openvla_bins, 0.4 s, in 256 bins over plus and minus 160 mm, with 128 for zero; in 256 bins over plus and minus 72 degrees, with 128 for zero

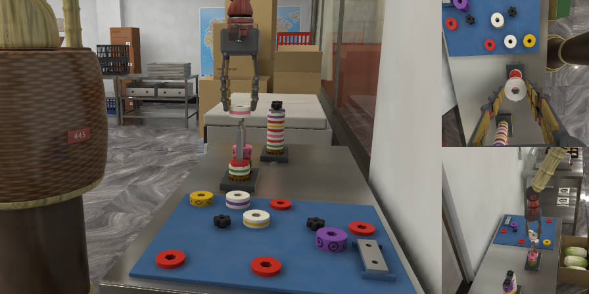R 49 -112 1002, 1 97 25, -98 -4 18, 52. Base. Camera 361, 0 -97 -25

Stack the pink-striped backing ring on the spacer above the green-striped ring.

129 154 135 128 128 128 83 128 128 128
